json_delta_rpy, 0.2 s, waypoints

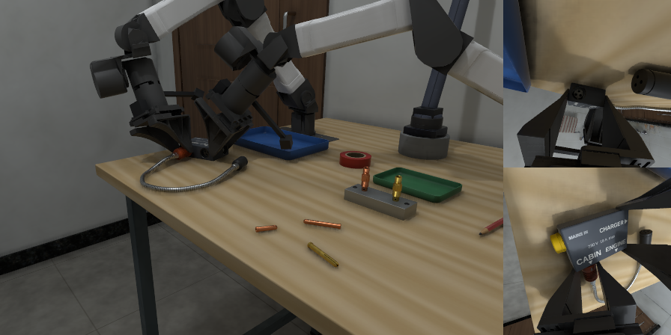R 412 -324 839, -6 42 -90, -32 85 42, 29. L 352 -270 843, 26 -64 -72, 92 40 -2, 60. Camera 807 357 1056, -62 -72 -32, -76 65 -1

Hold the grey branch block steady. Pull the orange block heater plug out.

{"right": {"position": {"x": 0.1, "y": 0.8, "z": 0.3}, "rotation": {"roll": 0.1, "pitch": -0.2, "yaw": -0.1}, "grip": 0.18}, "left": {"position": {"x": -0.1, "y": -0.2, "z": 0.0}, "rotation": {"roll": 0.0, "pitch": -0.1, "yaw": -0.1}, "grip": 0.67}}
